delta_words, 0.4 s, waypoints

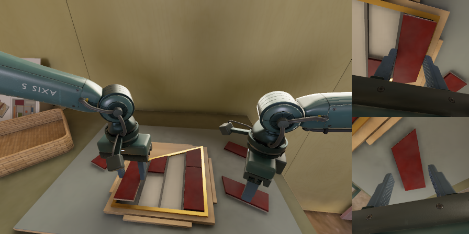R 183 341 236, 0 100 0, 46 0 89, 63. L -117 338 265, 0 100 0, -99 0 10, 48. Base. Camera 398, 0 52 85, 100 0 0

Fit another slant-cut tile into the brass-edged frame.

R down 12 near 1 tipaway 0 L down 5 cw 1 close 7 B500500500
